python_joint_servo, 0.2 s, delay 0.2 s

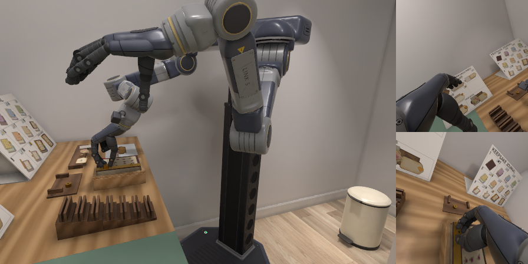R joints 21 69 -95 90 36 -104 119, 503 -118 83, 1 0 -100, 63 -78 0, 10, tips 15 33 124, 25 59 126, 6 57 125, -10 43 56, -22 41 51. L joints 20 56 -2 83 58 -93 -22, 599 178 338, 20 -45 -87, -73 52 -44, 96, tips 15 12 123, 21 -106 124, 4 -106 125, -13 -107 122, -28 -104 102. Torso joints 593. Base. Camera 781 568 371, -69 -67 -25, -70 71 2
right.servo_j([0.370, 1.201, -1.656, 1.578, 0.635, -1.822, 2.079])
right.gripper.move(0.010)
right.move_thumb(0.015, 0.033, 0.124)
right.move_index(0.025, 0.059, 0.126)
right.move_middle(0.006, 0.057, 0.125)
right.move_ring(-0.010, 0.043, 0.056)
right.move_little(-0.022, 0.041, 0.051)
left.servo_j([0.343, 0.972, -0.042, 1.446, 1.004, -1.627, -0.389])
left.gripper.move(0.096)
left.move_thumb(0.015, 0.012, 0.123)
left.move_index(0.021, -0.106, 0.124)
left.move_middle(0.004, -0.106, 0.125)
left.move_ring(-0.013, -0.107, 0.122)
left.move_little(-0.028, -0.104, 0.102)
torso.move(0.593)
base.move(0.000, 0.000, 0.000)

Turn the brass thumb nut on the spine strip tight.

right.gripper.move(0.021)
right.move_thumb(0.015, 0.027, 0.124)
right.move_index(0.024, 0.065, 0.126)
right.move_middle(0.006, 0.065, 0.125)
right.move_ring(-0.010, 0.042, 0.056)
right.move_little(-0.021, 0.041, 0.052)
